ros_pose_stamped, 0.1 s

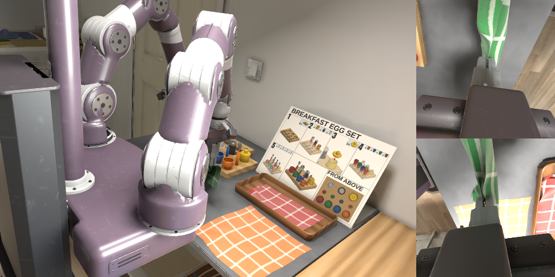R 402 74 963, -1 0 -100, 100 0 -1, 2. L 398 259 965, -1 0 -100, -100 -1 1, 2. Base. Camera -264 -609 1474, 62 66 -42, 76 -64 11
right_pose: {position: {x: 0.4023, y: 0.0740, z: 0.9628}, orientation: {x: -0.706, y: -0.708, z: 0.006, w: 0.004}}
right_gripper: {position: 0.0024}
left_pose: {position: {x: 0.3985, y: 0.2593, z: 0.9650}, orientation: {x: 0.711, y: -0.703, z: -0.005, w: 0.003}}
left_gripper: {position: 0.0022}
base: {forward: 0.0000, left: 0.0000, turn_left: 0.000}

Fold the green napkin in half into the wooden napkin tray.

right_pose: {position: {x: 0.4039, y: 0.0532, z: 0.9649}, orientation: {x: -0.706, y: -0.708, z: 0.006, w: 0.004}}
right_gripper: {position: 0.0042}
left_pose: {position: {x: 0.4003, y: 0.2393, z: 0.9676}, orientation: {x: 0.711, y: -0.703, z: -0.003, w: 0.002}}
left_gripper: {position: 0.0004}
